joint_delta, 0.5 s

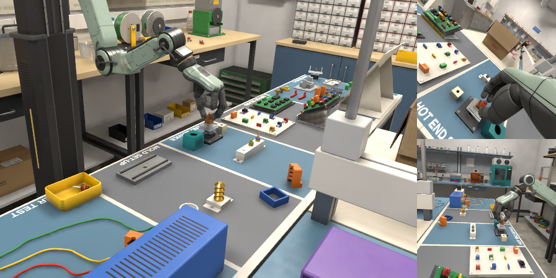R joints 20 18 100 12 -79 -16, 666 -154 972, 6 -1 -100, 100 -4 6, 21, tips 19 36 148, 30 76 150, 8 76 150, -13 48 80. Torso joints 728. Camera 1037 -1266 1412, -29 86 -41, 94 34 6

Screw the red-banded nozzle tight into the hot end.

R572609323758360062489t500505500i500493500m500493500r500500500
